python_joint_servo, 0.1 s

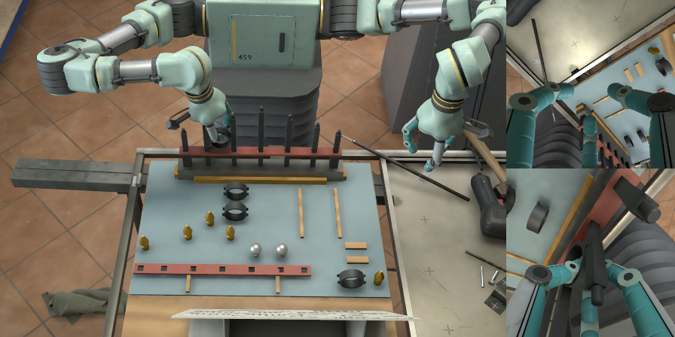R joints 101 39 -83 130 -97 98 58, 324 -95 171, -15 22 -96, -99 -9 14, 1, tips 0 -12 146, 5 1 146, -7 3 147. L joints 136 53 -123 93 -102 117 -8, 468 360 274, 0 -1 -100, 100 -4 0, 46, tips 0 31 147, 27 -16 147, -26 -16 146. Torso joints 385. Base. Camera 1276 20 1186, -64 -2 -77, -4 100 0
right.servo_j([1.762, 0.682, -1.456, 2.272, -1.688, 1.715, 1.009])
right.gripper.move(0.001)
right.move_thumb(0.000, -0.012, 0.146)
right.move_index(0.005, 0.001, 0.146)
right.move_middle(-0.007, 0.003, 0.147)
left.servo_j([2.381, 0.917, -2.138, 1.624, -1.784, 2.034, -0.134])
left.gripper.move(0.046)
left.move_thumb(0.000, 0.031, 0.147)
left.move_index(0.027, -0.016, 0.147)
left.move_middle(-0.026, -0.016, 0.146)
torso.move(0.385)
base.move(0.000, 0.000, 0.000)

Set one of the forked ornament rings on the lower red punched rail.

right.servo_j([1.738, 0.688, -1.470, 2.290, -1.714, 1.697, 1.023])
right.gripper.move(0.000)
right.move_thumb(0.000, -0.012, 0.145)
right.move_index(0.001, 0.000, 0.144)
right.move_middle(-0.003, 0.001, 0.144)
left.servo_j([2.382, 0.918, -2.138, 1.626, -1.785, 2.034, -0.133])
left.move_index(0.026, -0.016, 0.146)
